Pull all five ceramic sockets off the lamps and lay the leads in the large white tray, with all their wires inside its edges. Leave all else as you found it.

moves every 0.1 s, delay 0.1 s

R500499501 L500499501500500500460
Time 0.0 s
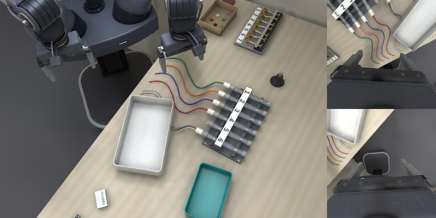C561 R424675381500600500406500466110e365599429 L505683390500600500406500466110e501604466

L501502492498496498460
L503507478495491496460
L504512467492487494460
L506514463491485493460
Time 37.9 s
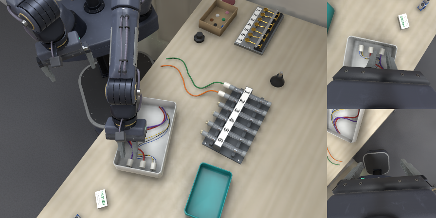C561 R424675381500600500406500466110e365599429 L464709330498590457400500504030e469626428

L541483531500481500500
L546495535500481500500
L547499536500481500500
L547500537500480499500
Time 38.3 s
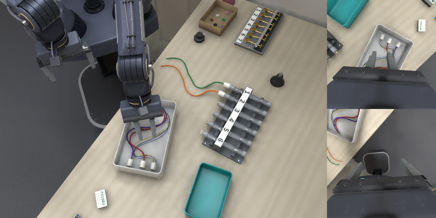C561 R424675381500600500406500466110e365599429 L479705342508590458402499480030e470617435

L547499536501480499500
L546500536501481500500
L546500535500482500500
L547500537500481500500
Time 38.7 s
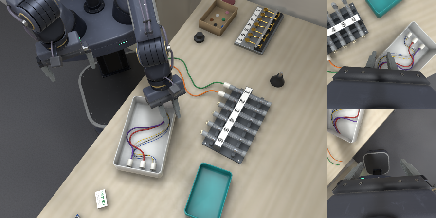C561 R424675381500600500406500466110e365599429 L498705357519591462411500454030e471610443

L545499536500481500500
L546500536501481500500
L546500536501481500500
L546503536500481500500
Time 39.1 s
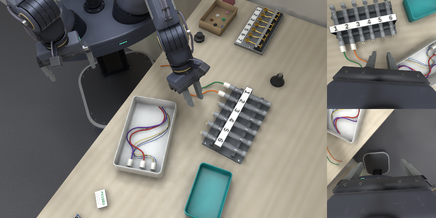C561 R424675381500600500406500466110e365599429 L517705371529591469427500432030e474607448

L544507534500482499500
L536515526500486499500
L527522517500490500500
L517525508500495500500
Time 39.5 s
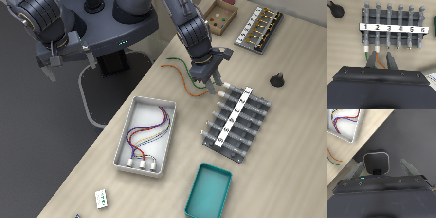C561 R424675381500600500406500466110e365599429 L534710384535591476444500417030e477607448

L509524501
L503520499
L502514499500500500500
L501507500
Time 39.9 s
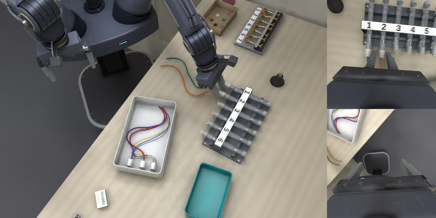C561 R424675381500600500406500466110e365599429 L538719384536591477447500415030e480612442

hold
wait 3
L499499500
hold
L499499500
